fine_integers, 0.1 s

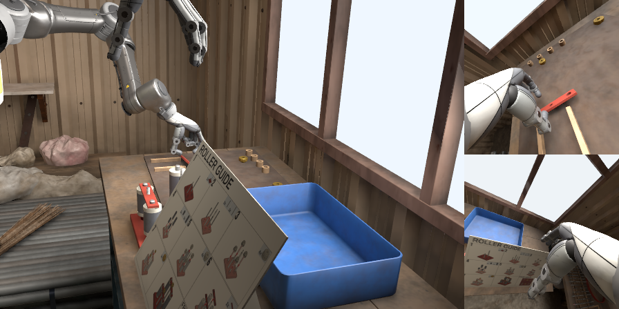R 596 -372 470, 0 0 -100, 100 -7 0, 104, tips 9 -10 133, 25 112 135, 7 113 135, -11 113 131. L 568 387 43, -1 0 -100, -89 -46 0, 21, tips 16 -25 122, 17 -77 123, 7 -47 80, -11 -43 71. Base. Camera 715 -1088 569, 0 94 -33, 100 1 4
59598,-37172,47001,-22898,-21454,21,10370,876,-997,13307,2488,11224,13492,651,11268,13535,-1137,11307,13135,56810,38704,4282,-26847,16314,112,2053,1552,-2503,12179,1705,-7664,12334,678,-4688,7997,-1061,-4321,7135,0,0,0

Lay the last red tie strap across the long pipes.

59596,-37169,47006,-22895,-21454,15,10370,877,-993,13308,2491,11221,13493,655,11266,13535,-1140,11305,13136,56802,38650,3992,-26849,16319,109,2082,1555,-2495,12181,1726,-7653,12326,679,-4688,8007,-1064,-4308,7068,-9,8,-3
